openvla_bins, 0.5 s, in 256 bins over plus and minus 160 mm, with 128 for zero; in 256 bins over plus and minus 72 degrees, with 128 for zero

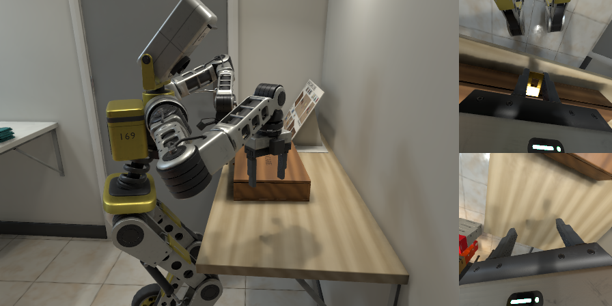R 97 64 836, 1 94 34, 86 -18 47, 80. L -16 23 1194, 1 94 34, 4 -34 94, 26. Base. Camera 1311, -1 -94 -34

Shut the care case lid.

128 128 128 128 128 128 186 128 131 129 128 128 128 56 128 128 128
